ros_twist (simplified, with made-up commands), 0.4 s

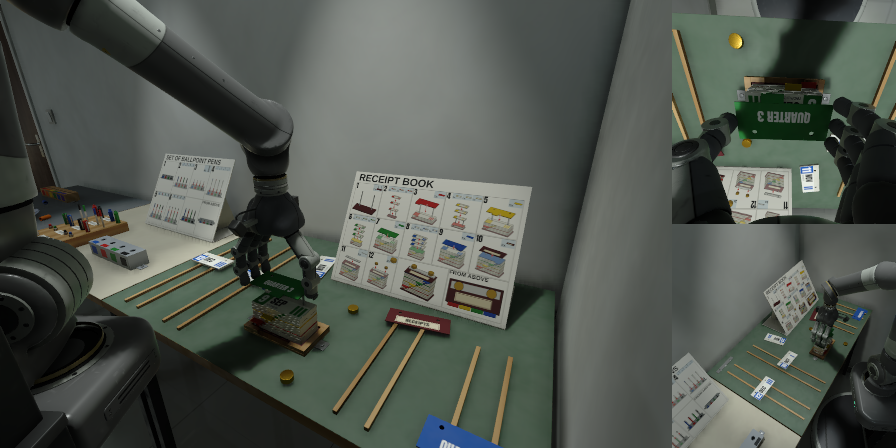R 279 -278 126, 0 0 -100, 48 88 0, 121, tips 0 -73 176, 30 70 178, 0 71 178, -30 71 178. Base. Camera -286 -435 449, 93 7 -35, 7 -100 -3

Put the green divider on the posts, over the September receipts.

twist: {linear: {x: -0.001, y: -0.001, z: -0.018}, angular: {x: 0.00, y: 0.00, z: 0.00}}
gripper: {position: 0.106}
thumb: {thumb_x: 0.000, thumb_y: 0.000, thumb_z: 0.000}
index: {index_x: 0.000, index_y: 0.000, index_z: 0.000}
middle: {middle_x: 0.000, middle_y: 0.000, middle_z: 0.000}
ring: {ring_x: 0.000, ring_y: 0.000, ring_z: 0.000}
cmd_vel: {linear: {x: 0.000, y: 0.000}, angular: {z: 0.000}}
